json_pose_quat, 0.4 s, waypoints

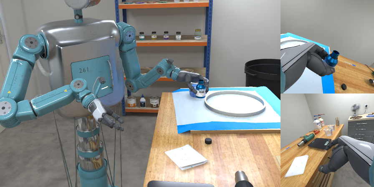R 474 -82 149, 49 62 -61, 79 -62 0, 39, tips 11 7 124, 21 83 125, 5 40 64. L 470 356 172, 85 -30 -44, -34 -94 -1, 35, tips 15 -21 124, 21 -71 125, 4 -71 125. Camera 1312 -589 660, -75 54 -37, 60 80 -4
{"right": {"position": [0.474, -0.082, 0.149], "rotation": [0.191, -0.807, -0.395, -0.395], "gripper": 0.039, "thumb": [0.011, 0.007, 0.124], "index": [0.021, 0.083, 0.125], "middle": [0.005, 0.040, 0.064]}, "left": {"position": [0.470, 0.356, 0.172], "rotation": [0.087, 0.835, -0.147, 0.523], "gripper": 0.035, "thumb": [0.015, -0.021, 0.124], "index": [0.021, -0.071, 0.125], "middle": [0.004, -0.071, 0.125]}}

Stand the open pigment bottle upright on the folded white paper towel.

{"right": {"thumb": [0.010, 0.007, 0.124]}, "left": {"position": [0.552, 0.230, 0.147], "rotation": [0.140, 0.815, -0.232, 0.512], "gripper": 0.021, "thumb": [0.018, -0.054, 0.113], "index": [0.020, -0.048, 0.118], "middle": [0.004, -0.058, 0.121]}}
